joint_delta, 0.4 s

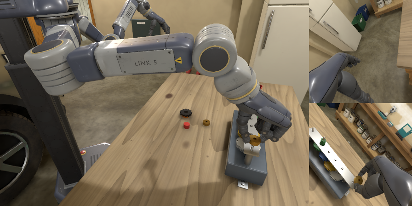R joints 84 88 -80 51 90 -59 -13, 470 -692 134, 2 -1 -100, 93 -38 2, 9, tips 15 31 124, 16 64 125, 6 45 63, -10 43 56, -22 42 51. L joints -47 69 51 99 -49 -98 -28, 542 133 186, 0 0 -100, -100 0 0, 96, tips 15 12 123, 21 -106 124, 4 -106 125, -13 -107 122, -28 -104 102. Torso joints 536. Base. Camera 174 -912 429, 25 81 -53, 95 -32 -5

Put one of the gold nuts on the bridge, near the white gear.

R507492482509507524500491t501514496i502486495m500499501r500500500l501499501 B500500500
